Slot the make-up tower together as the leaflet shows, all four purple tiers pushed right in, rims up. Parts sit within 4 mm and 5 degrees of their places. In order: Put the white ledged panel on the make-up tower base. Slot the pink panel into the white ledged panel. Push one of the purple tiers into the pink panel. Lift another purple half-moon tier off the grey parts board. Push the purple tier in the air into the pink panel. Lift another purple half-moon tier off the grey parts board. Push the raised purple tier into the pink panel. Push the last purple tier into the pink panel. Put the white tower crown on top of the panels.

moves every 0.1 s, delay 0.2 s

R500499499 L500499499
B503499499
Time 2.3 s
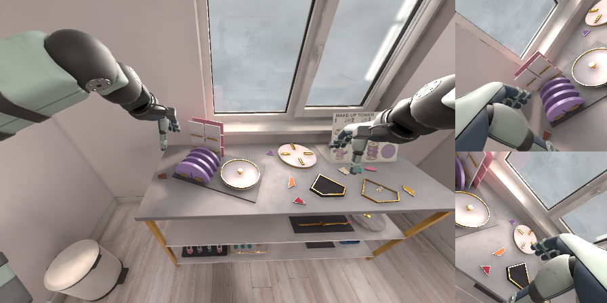C539 R572562322500600500512500599081t513490603i518589604m503590605r489590602e601525241 L455562343500600501489501401081t513510603i518411604m503411605r489410602e410523270 E506538

B511495497
B523491494
B534486492
R503503504 L503502504 B542482489
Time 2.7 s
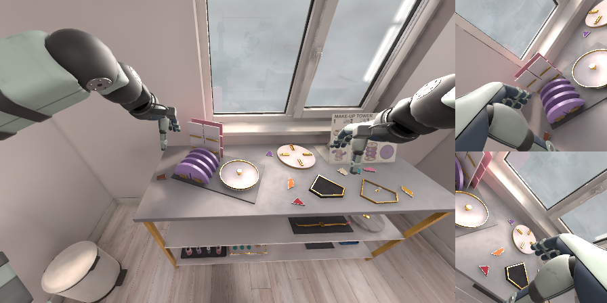C539 R573562322500600500512500599081t513490603i518589604m503590605r489590602e601525242 L456562344501600501489501401081t513510603i518411604m503411605r489410602e411523270 E507538

B548479488
B552478487
B553478487
B552479487
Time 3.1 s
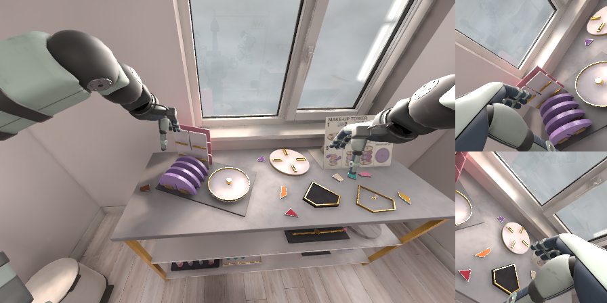C539 R572563322500600499512501599081t513490603i518589604m503590605r489590602e599525239 L455562344500600500489500401081t513510603i518411604m503411605r489410602e409523267 E506538

B547480488
B541483489
B532487491
B521491494
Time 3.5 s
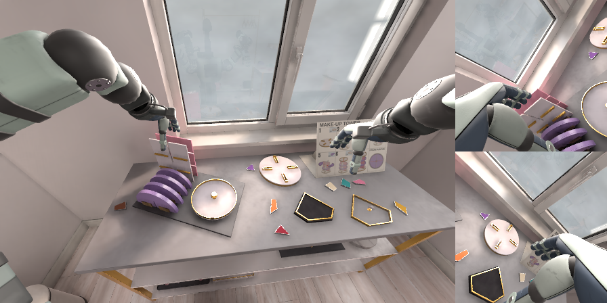C539 R572562321500600499512501599081t513490603i518589604m503590605r489590602e599525238 L455562343500600500489500401081t513510603i518411604m503411605r489410602e408523266 E506538

B510496498
hold
hold
hold
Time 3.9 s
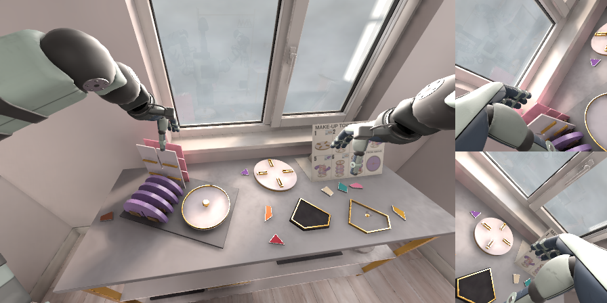C539 R572562321500600499512501599081t513490603i518589604m503590605r489590602e600525239 L455562342500600500489500401081t513510603i518411604m503411605r489410602e409522268 E506538

hold
hold
hold
hold
